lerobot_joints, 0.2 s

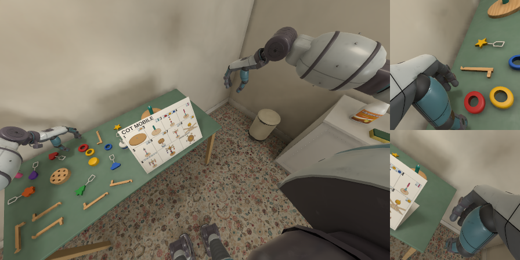R joints 57 80 -42 116 77 -57 11, 618 -408 362, 0 0 -100, 92 39 0, 38, tips 21 29 153, 34 87 154, 9 87 154. L joints 57 49 -40 54 87 -51 -47, 793 554 74, 0 0 -100, -87 50 0, 69, tips 22 -13 153, 34 -102 155, 9 -103 154. Torso joints 529. Base. Head -20 54. Camera 146 -25 775, 55 -20 -81, -34 -94 0
{"right_j1.pos": 57.3, "right_j2.pos": 79.9, "right_j3.pos": -41.6, "right_j4.pos": 115.7, "right_j5.pos": 76.8, "right_j6.pos": -57.3, "right_j7.pos": 11.4, "right_grip.pos": 32, "right_thumb_x.pos": 21.0, "right_thumb_y.pos": 28.6, "right_thumb_z.pos": 153.1, "right_index_x.pos": 33.7, "right_index_y.pos": 87.0, "right_index_z.pos": 154.4, "right_middle_x.pos": 8.8, "right_middle_y.pos": 87.2, "right_middle_z.pos": 154.2, "left_j1.pos": 56.7, "left_j2.pos": 48.8, "left_j3.pos": -39.7, "left_j4.pos": 54.5, "left_j5.pos": 86.6, "left_j6.pos": -51.5, "left_j7.pos": -46.8, "left_grip.pos": 58, "left_thumb_x.pos": 21.6, "left_thumb_y.pos": -13.1, "left_thumb_z.pos": 153.3, "left_index_x.pos": 33.7, "left_index_y.pos": -102.3, "left_index_z.pos": 154.9, "left_middle_x.pos": 8.7, "left_middle_y.pos": -102.9, "left_middle_z.pos": 154.5, "t1.pos": 528.8, "forward.pos": 0.0, "left.pos": 0.0, "turn_left.pos": 0.0, "pan.pos": -19.9, "tilt.pos": 54.1}

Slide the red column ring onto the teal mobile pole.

{"right_j1.pos": 57.3, "right_j2.pos": 79.8, "right_j3.pos": -41.6, "right_j4.pos": 115.7, "right_j5.pos": 76.8, "right_j6.pos": -57.3, "right_j7.pos": 11.4, "right_grip.pos": 32, "right_thumb_x.pos": 21.2, "right_thumb_y.pos": 28.6, "right_thumb_z.pos": 153.1, "right_index_x.pos": 33.7, "right_index_y.pos": 87.0, "right_index_z.pos": 154.4, "right_middle_x.pos": 9.5, "right_middle_y.pos": 87.1, "right_middle_z.pos": 154.0, "left_j1.pos": 54.8, "left_j2.pos": 48.7, "left_j3.pos": -39.8, "left_j4.pos": 56.1, "left_j5.pos": 86.0, "left_j6.pos": -49.8, "left_j7.pos": -45.6, "left_grip.pos": 58, "left_thumb_x.pos": 21.8, "left_thumb_y.pos": -12.9, "left_thumb_z.pos": 153.3, "left_index_x.pos": 33.7, "left_index_y.pos": -102.1, "left_index_z.pos": 154.9, "left_middle_x.pos": 8.7, "left_middle_y.pos": -103.1, "left_middle_z.pos": 154.5, "t1.pos": 528.8, "forward.pos": 0.0, "left.pos": -0.1, "turn_left.pos": 0.0, "pan.pos": -19.9, "tilt.pos": 54.1}
